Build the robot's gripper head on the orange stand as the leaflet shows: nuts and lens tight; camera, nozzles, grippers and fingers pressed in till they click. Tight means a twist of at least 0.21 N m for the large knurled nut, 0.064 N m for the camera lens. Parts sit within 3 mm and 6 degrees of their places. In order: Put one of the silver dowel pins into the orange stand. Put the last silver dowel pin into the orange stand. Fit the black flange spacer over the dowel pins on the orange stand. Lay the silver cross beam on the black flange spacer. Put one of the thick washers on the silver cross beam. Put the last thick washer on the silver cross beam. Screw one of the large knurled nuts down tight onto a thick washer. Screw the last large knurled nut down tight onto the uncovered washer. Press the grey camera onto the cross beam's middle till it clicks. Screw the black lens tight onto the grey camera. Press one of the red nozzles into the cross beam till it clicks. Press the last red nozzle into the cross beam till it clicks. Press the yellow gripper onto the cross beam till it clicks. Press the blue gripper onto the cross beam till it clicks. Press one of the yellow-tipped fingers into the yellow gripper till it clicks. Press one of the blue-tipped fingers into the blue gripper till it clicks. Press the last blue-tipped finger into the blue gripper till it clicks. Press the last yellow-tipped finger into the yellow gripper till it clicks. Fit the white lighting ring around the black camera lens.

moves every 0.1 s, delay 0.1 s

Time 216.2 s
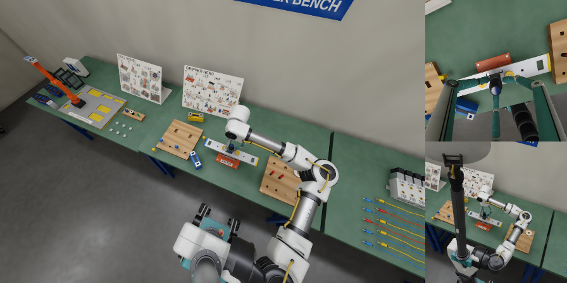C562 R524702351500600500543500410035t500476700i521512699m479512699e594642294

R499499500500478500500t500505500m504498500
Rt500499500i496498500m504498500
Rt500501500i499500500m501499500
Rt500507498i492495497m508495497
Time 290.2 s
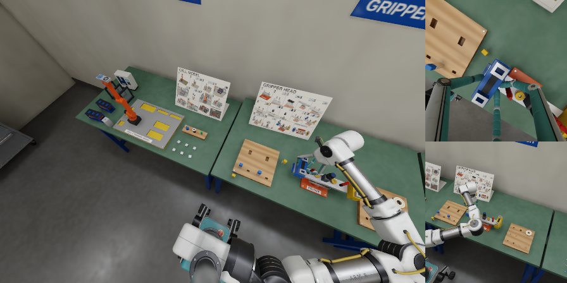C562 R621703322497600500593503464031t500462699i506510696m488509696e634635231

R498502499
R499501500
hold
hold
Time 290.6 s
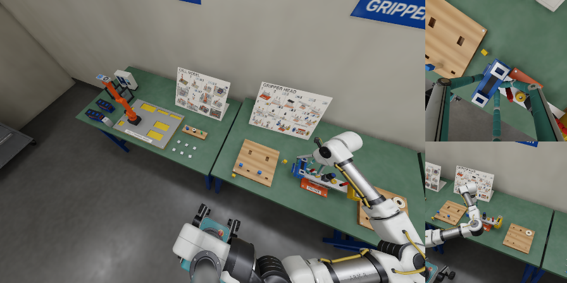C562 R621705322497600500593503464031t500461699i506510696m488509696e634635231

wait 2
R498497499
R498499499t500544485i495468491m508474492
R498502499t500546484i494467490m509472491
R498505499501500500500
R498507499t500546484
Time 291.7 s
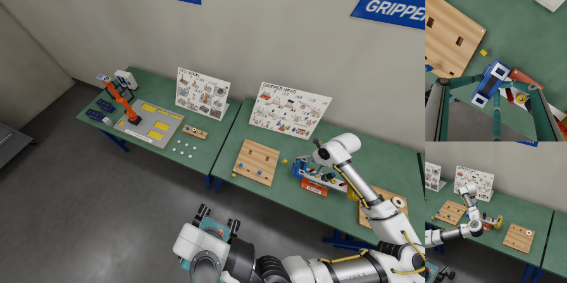C562 R622707323497600502593503465031t500462698i505511696m488510696e635637231

R498508499
R499502499
R500496498
R500494498
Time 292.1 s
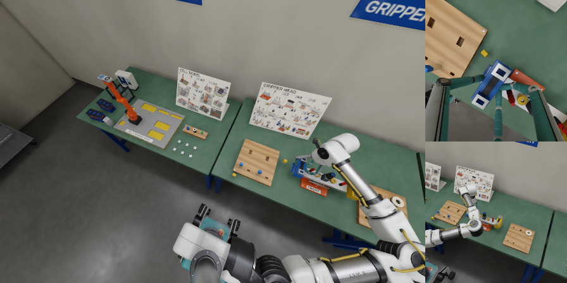C562 R622708324496600502593504465030t500464697i501513694m492512694e635637231

R500493498
hold
hold
R498497499500500500500
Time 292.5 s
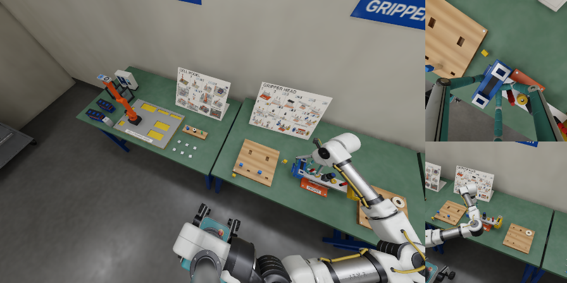C562 R621707323496600501593504465029t500464697i501513694m492512694e635637230

hold
hold
hold
R499498499t500535491i479477486m522481488
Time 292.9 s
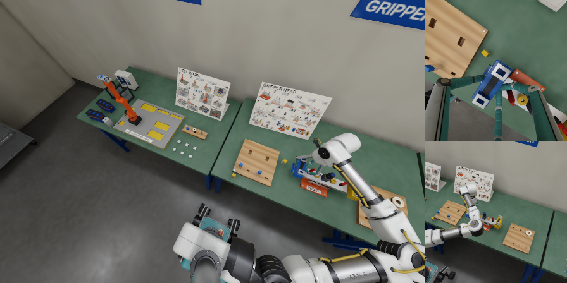C562 R621707323496600501593505465030t500464697i501513694m493513694e635637230

Rt500515497i491490495m509491496
Rt500499500i501500500m499500500
Rt500499500i501501500m499501500
Rt500499500i501501500m499501500
Rt500499500i501501500m499501500
Rt500497500i505501500m496502500
Rt500489501i521505503m482506503
Ri527506504m479506503
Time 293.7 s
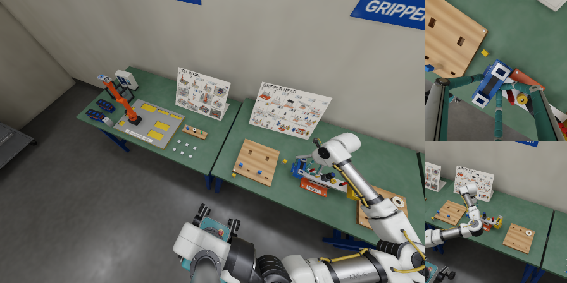C562 R621707323496600501593504465037t500460698i504515695m489515695e635637231

Rt500496501i523505503m483504503
Rt500502501i512502502m491501502
Rt500504501i505500501
Rt500504500
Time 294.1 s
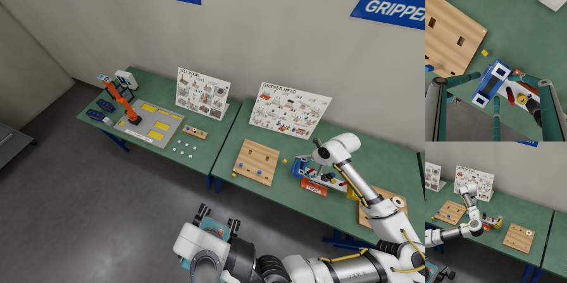C562 R621707323496600501593504465070t500452699i532521699m467520699e635637231

Rt500504500i501500500m499500500
Rt500504500i501500500
Rt500503500
R498498499t500502500
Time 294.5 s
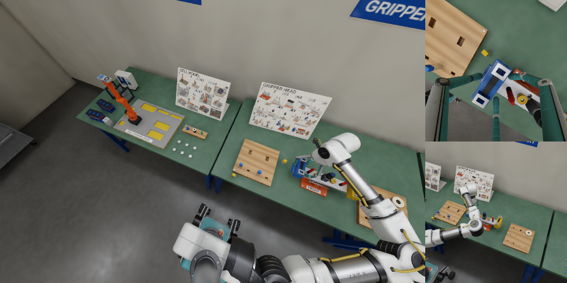C562 R621707323496600501593504465069t500458700i534520699m465520700e635637231

R499488499500500499500
R500474498
R500458499500495499500
R499447499500490499500t500502500i499499500m501499500
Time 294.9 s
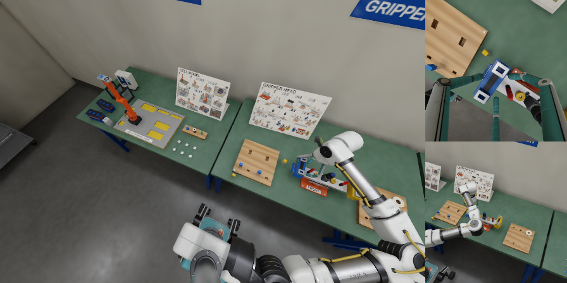C562 R622702323497600501594504465068t500459700i534520699m465520700e634636231

R498436501500482499500t500507500i494496500m506496500e494479509
R497429502499475499500t500512500i490494500m510494500e491473512
R495424503499471499500t500512500i490494500m511494500e489472516
R493422505499469500500t500512500i490494500m511494500e485466519
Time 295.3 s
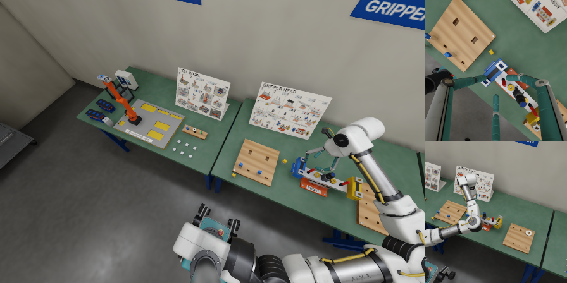C562 R622680324497600500599503488050t500469700i527516700m473515700e632628233

R490424509500469500500t500508498i491494497m510495497e479455520
R487426514500469499500t500501500i499500500m501500500e471445520
R481452522500469499500t500501500i498499500m502499500e472456524
R475485530500469499500t500513497i485492496m515491496
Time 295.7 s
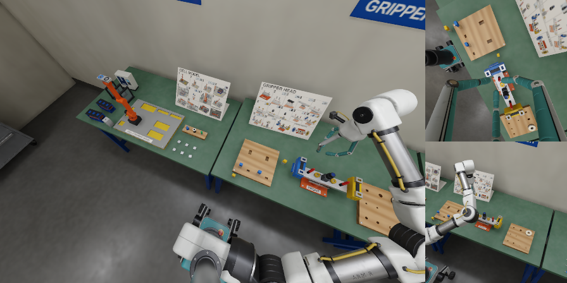C562 R618653327498600500596502526032t500477699i519511699m481511699e625612240

R476526530500469499500t500501501i499499501m501499501
R482554524500469499500
R488568515501469499500t500493502e512530507
R491573509501470500500m497502500
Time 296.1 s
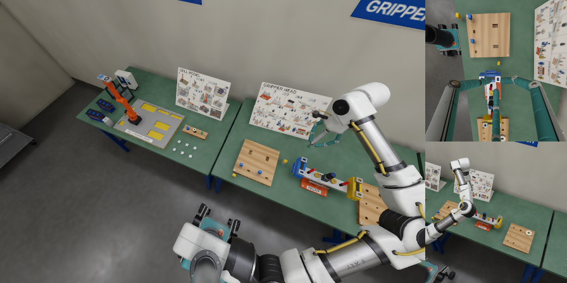C562 R612663337499600498579502561027t500479700i517510699m483510700e621610248

R492572507501470500500
R493572505501471500500
R495567504501472500500
R495561502501474500500
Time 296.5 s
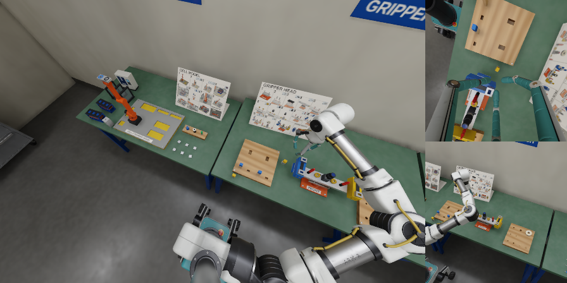C562 R610686339500600499555501583030t500479700i518510700m482511699e625622250

R496554501501477500500
R497548501501480500500
R498541500501483500500
R498535500501486500500
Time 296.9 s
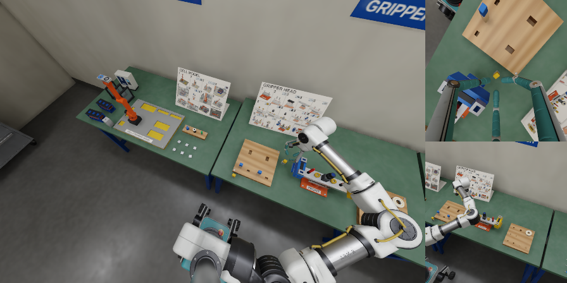C562 R609709340500600499526501597030t500479700i518510700m482511699e628632251

R498528499501489500500
R499522499501492500500e502509499
R499513499
hold
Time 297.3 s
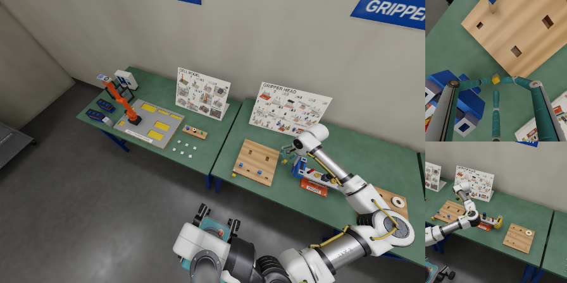C562 R608719340500600500513500599030t500479700i518510700m482511699e629638251

hold
hold
R499507500
R499515500
R499520500
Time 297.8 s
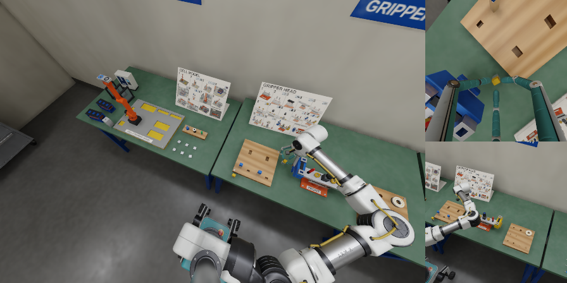C562 R608721341500600500512500599030t500479700i518510700m482511699e629638251

R499520500
R499518499
R498516499
R499512499
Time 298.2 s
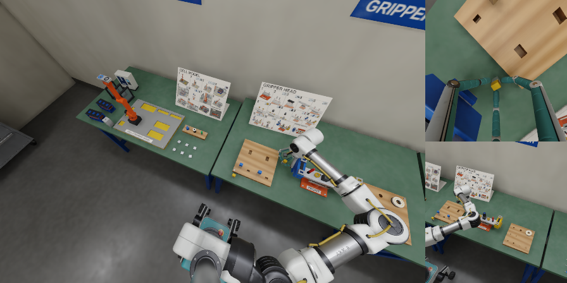C562 R608728341500600500512500599030t500479700i518510700m482511699e629642252

R498510499t500503500i497498500m502499500
Rt500505500i495497500m504498500
R499502500t500505500i495497500m504498500
Rt500505500i495497500m504498500
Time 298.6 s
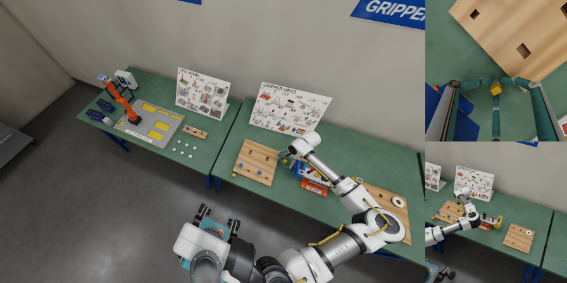C562 R608733340500600500512500599024t500482700i516509700m484510699e629644252

Rt500505500i495497500m504498500
Rt500505500i495497500m504497500
Rt500501500i499500499m504497500
Rt500504498i494497497m504497498
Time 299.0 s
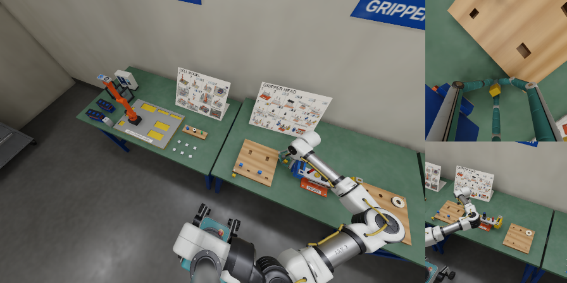C562 R608733341500600500512500599015t500487700i511506700m487508700e629644252

Rt500508497i488494495m509494496
Rt500507498i491495497m507496497
Rt500506498
hold
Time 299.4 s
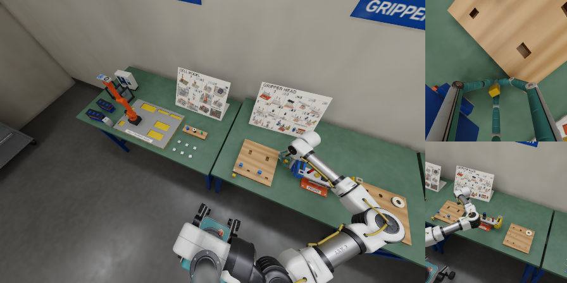C562 R608733341500600500512500599013t500488699i510506699m488507699e629644252

Ri493495497
hold
hold
R498490499
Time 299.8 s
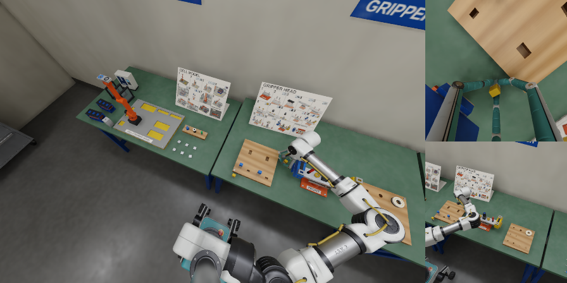C562 R608733341500600500512500599013t500488699i510506699m488507699e629644252

R498482499
R499472499e499486499
R500466499500499500500e499484498
R501458499500498500500
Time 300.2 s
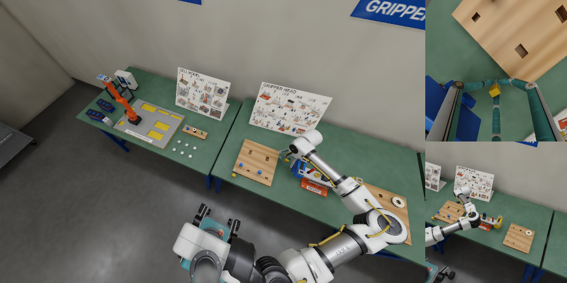C562 R608728341500600500512500599013t500488699i510506699m488507699e629642251

R501452498500497500500
R504444497499497500500
R506438496499497500500
R511433494499497500500e497476492
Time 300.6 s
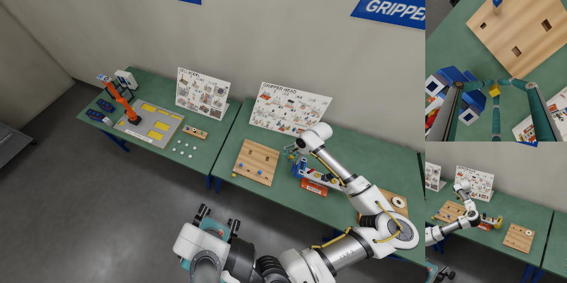C562 R609712340500600501509499600013t500488699i510506699m488508699e629635249

R516429491500497499500e497474491
R523429487500496499500e497474490
R530432484500496500500i493496498m507495497e498479489
R541440480499496500500e499483486
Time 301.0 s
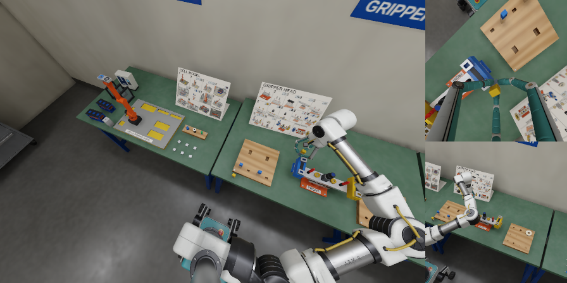C562 R614691338500600501506499600013t500488699i510506699m488508699e628626246

R550449476499496500500
R557464471499496499500
R560478470500496499500
R561492470500497499500
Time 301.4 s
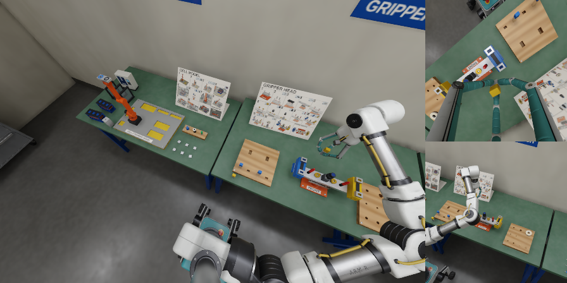C562 R633669330499600500500500600013t500488699i510506700m488507699e629621241

R559501471500497500500e506507483
R555510472500497499500
R551514475500497499500
R546518477500497499500
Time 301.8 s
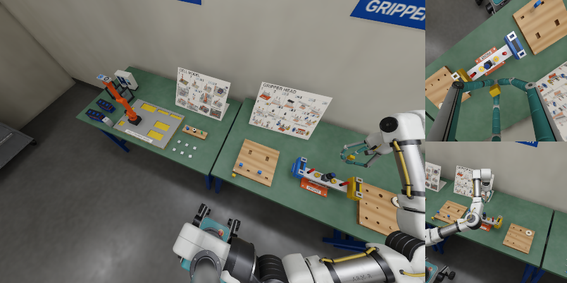C562 R654669319499600501496499600013t500488699i510506700m488507699e631624234

R542519479
R537520481499498499500
R534519483500498499500
R530520485500498499500e502507498
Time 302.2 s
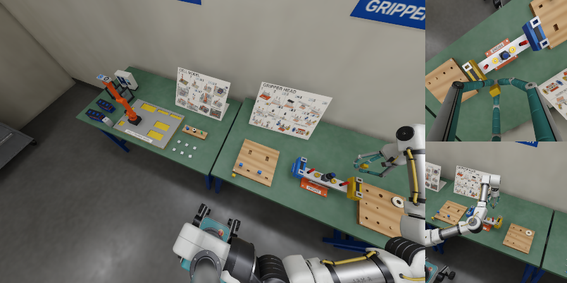C562 R670676312499600500493500600013t500488699i510506700m488507699e632628231

R526519486500498499500
R522517487500498499500
R519516489
R515516492500499499500
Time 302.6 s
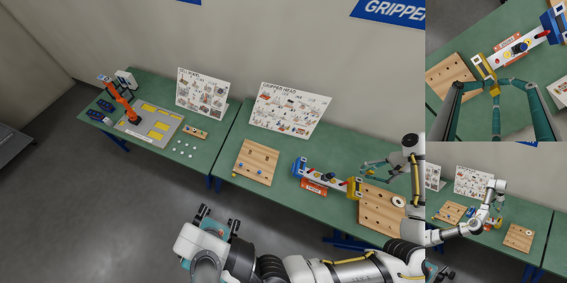C562 R681684307499600500490500600013t500488699i510506700m488507699e633631230

R510515494
R504514496
R501511498
R499506499
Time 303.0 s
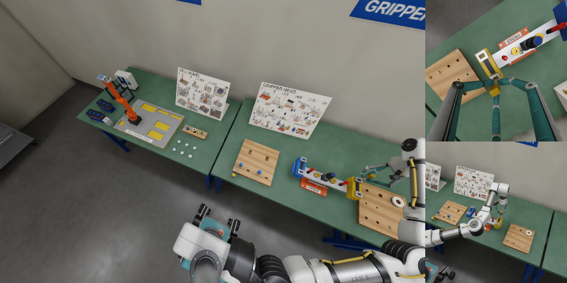C562 R686690305500600500489500599013t500488699i510506700m488507699e634634229

hold
hold
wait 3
R497498500
hold
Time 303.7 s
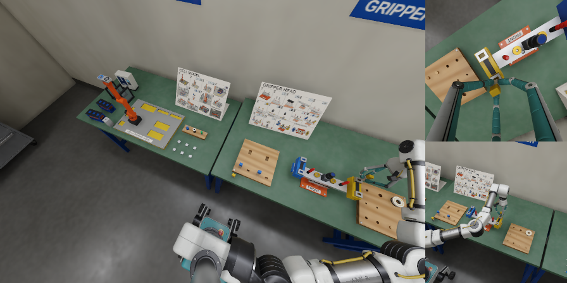C562 R686692305500600500489500599013t500488699i510506700m488507699e634635229

hold
Rt500505499i493495497m508495497
hold
hold
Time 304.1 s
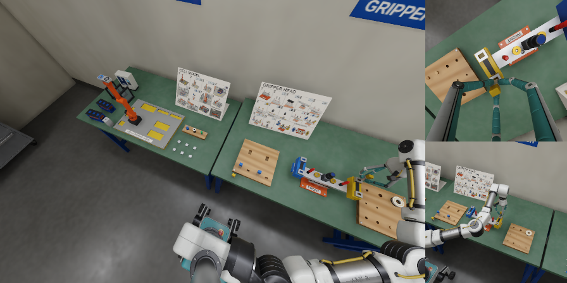C562 R686692305500600500489500599013t500487699i510506700m488507699e634635229

R497500499
R496502499501501499500
R496503499
R496503499501501498500
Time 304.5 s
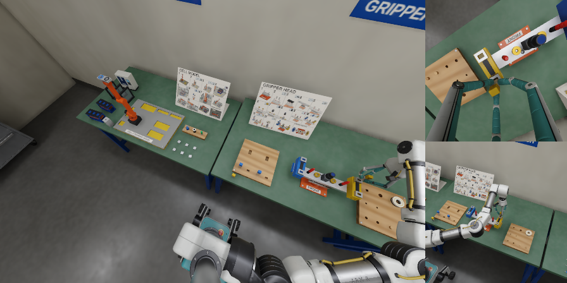C562 R686692305500600500490500599013t500487700i510505700m489507699e634635228

R497503499
R497503499
R498503499
R498503499
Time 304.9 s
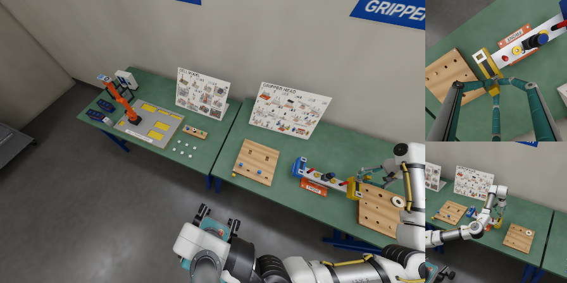C562 R685694305502600501490499600013t500487700i510505700m489507699e635636226

R498503499
R498503499
hold
hold
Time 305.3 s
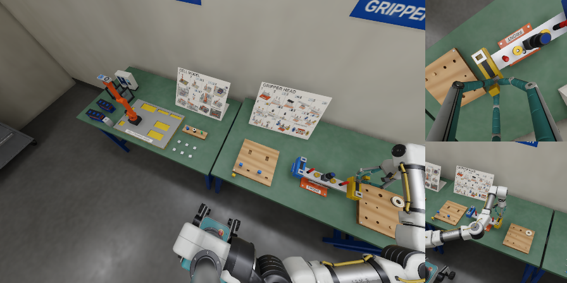C562 R685696305502600501490499600013t500487700i510505700m489507699e635637226

Rt500506498m507494497
hold
hold
R498501500498500500500t500510496i488493495m513492494
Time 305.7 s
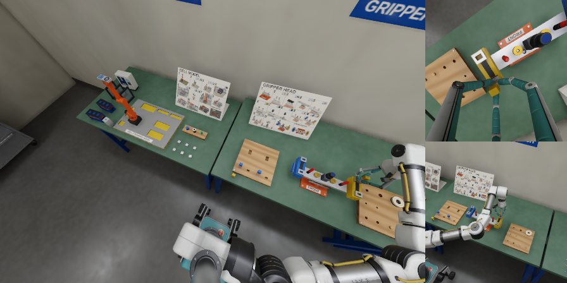C562 R685696305502600501490499600013t500487700i510505699m488507699e635637226

R498504501497500500500t500516494i481489492m520488491
R498507501497500500500t500517493i480488491m521487490
R498508500i480488491
R499509499t500518494i479488491m521486490
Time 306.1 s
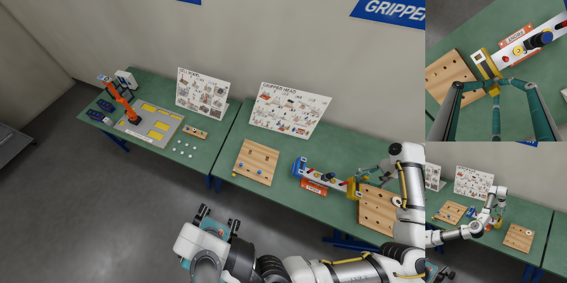C562 R685698305502600498490502600010t500489699i509505699m489507698e635637228

R499511499t500520493i476486489m524484488
Rt500522491i474485487m527482486
Rt500523491i473484487m528481486
R500504499i471484486m528483487
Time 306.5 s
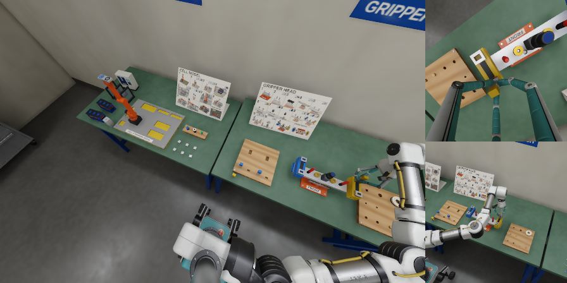C562 R686699306502600498490502600009t500489698i508504698m490507698e636637229

R500499499t500523491
R500496499
R499494499
hold
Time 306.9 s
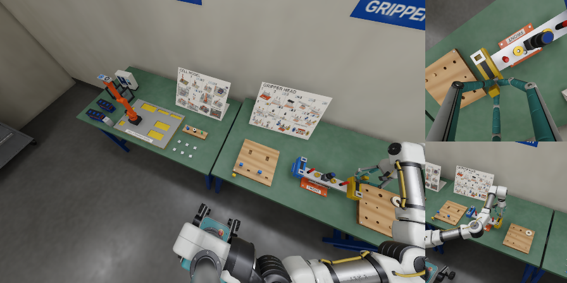C562 R686698305502600498491502600009t500489698i508504698m490507698e635637229

hold
hold
R498498499
hold
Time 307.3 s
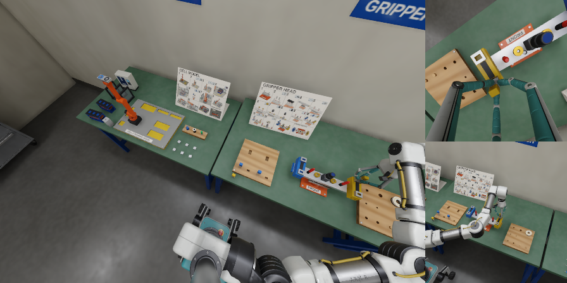C562 R685698305502600498491502600009t500489698i508504699m490507698e635637228

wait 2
Rt500514495i482490492m517489493
Rt500502499i497498499m503498499
Rt500499500i501500500m499500500
Rt500499500i501501500m499501500
Rt500499500i501501500m499501500
Rt500498500i501501500m498501500
Rt500493500i508505500m494503500
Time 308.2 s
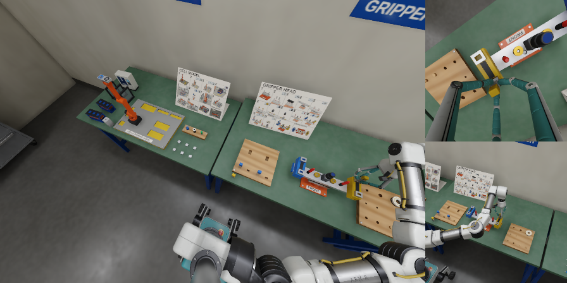C562 R685698305502600498490502600015t500486699i511506699m487509699e635637228

hold
Rm497501500
hold
Rt500499500
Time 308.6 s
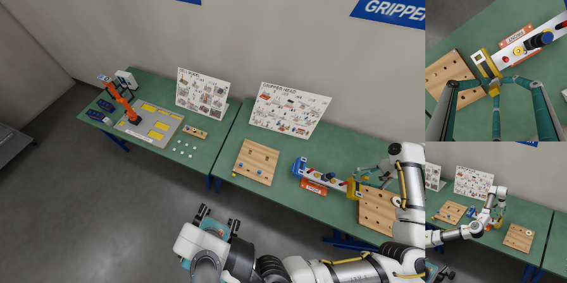C562 R685698305502600498490502600030t500479699i518511699m482511699e635637228

Rt500499501m500500501
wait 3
R498485499
R497471499
R488460501
R475460503
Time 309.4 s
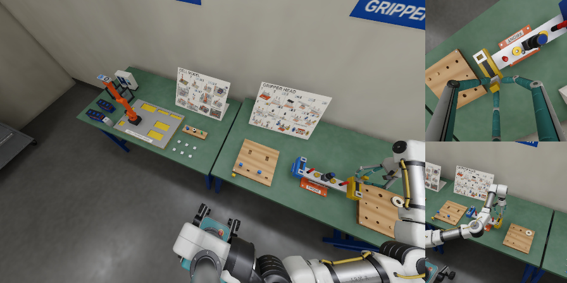C562 R684692305502600498491502600030t500478700i518511699m482511700e634636228

R454469506
R437481508e501495488
R425492509500500501500e501498485
R421498510e501500490
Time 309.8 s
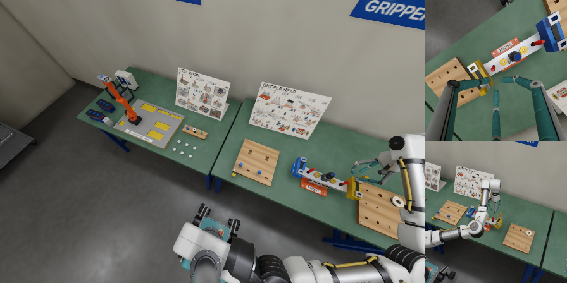C562 R671683307503600498490502600030t500478700i518511699m482511700e634633226

R420503510e500499494
R421506511
R421508510
R421509511501499502500
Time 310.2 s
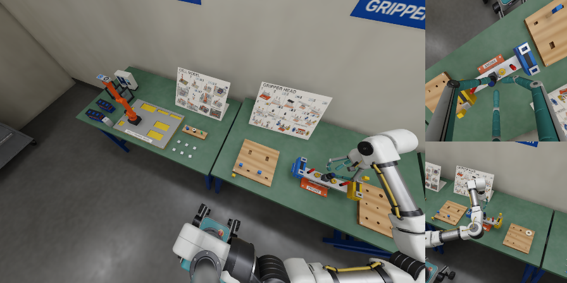C562 R644683310503600498490502600030t500478700i518511699m482511700e634631222

R422511510
R422513510e497495517
R423515510
R423517510
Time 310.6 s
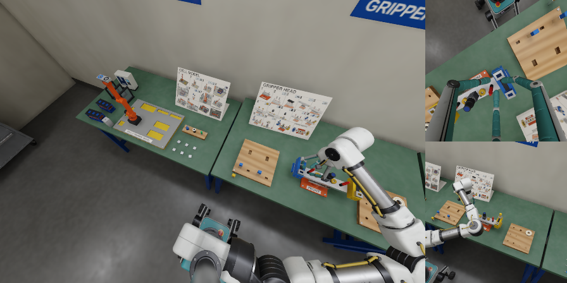C562 R616687314502600499490501599030t500478700i518511699m482511700e634630227

R425520510
R429522509e493498530
R435523508501500502500e492500530
R442524507e491500529
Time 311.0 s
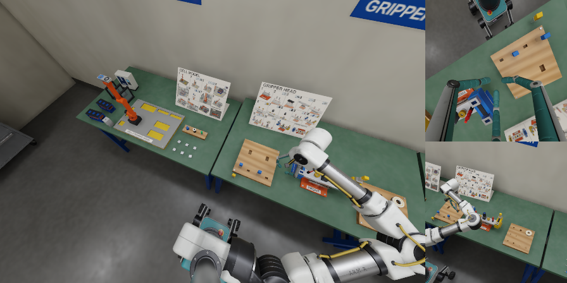C562 R587696319502600499490501599030t500478700i518511699m482511700e631629239

R450526506
R459526505
R468526503
R476526502
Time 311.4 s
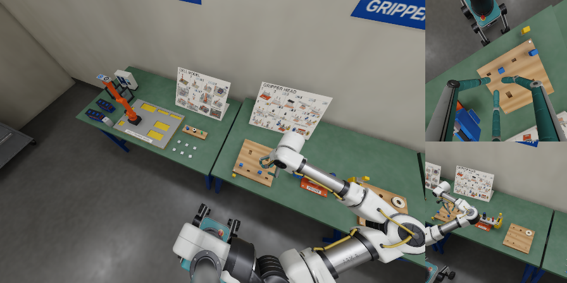C562 R572704320501600499490501599030t500478700i518511699m482511700e628629249

R485523501
R491519501
R496511500501499500500
hold
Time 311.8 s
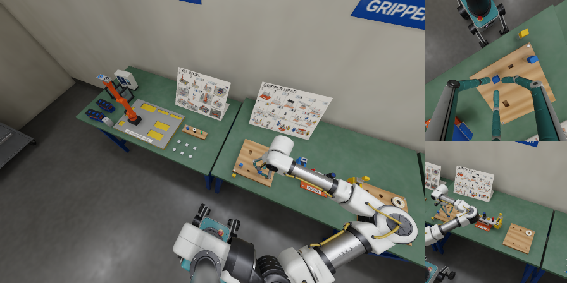C562 R565713321500600500490500599030t500478700i518511699m482511700e627632254

hold
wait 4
R500500499
hold
hold
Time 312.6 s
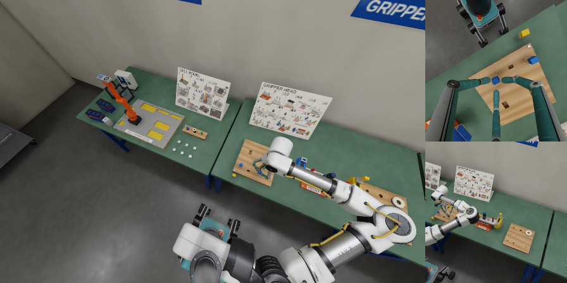C562 R565714321500600500489500599030t500478700i518511699m482511700e627633254

hold
R498498500
hold
R498503500
R498511499
R498518499
